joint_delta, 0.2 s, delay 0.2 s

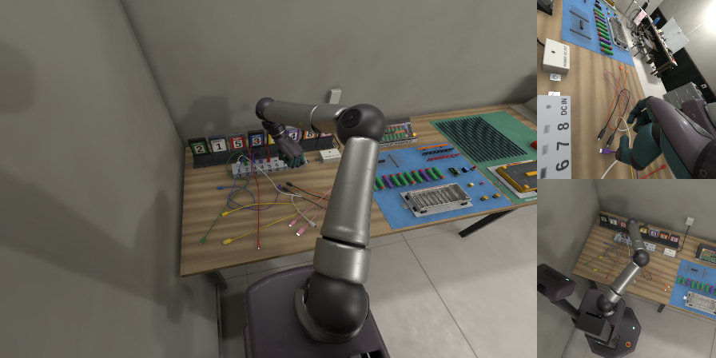R joints 25 62 52 70 124 -104 -23, 553 -53 123, -8 9 -99, -66 -75 -2, 12, tips 17 28 107, 17 66 108, 6 43 74, -10 41 66, -22 39 59. Torso joints 683. Base. Camera 17 139 762, 60 -12 -79, -19 -98 0

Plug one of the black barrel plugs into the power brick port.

R529441504669379625467501t499499500i500500500m500501499r500500500l500500500 B500500500
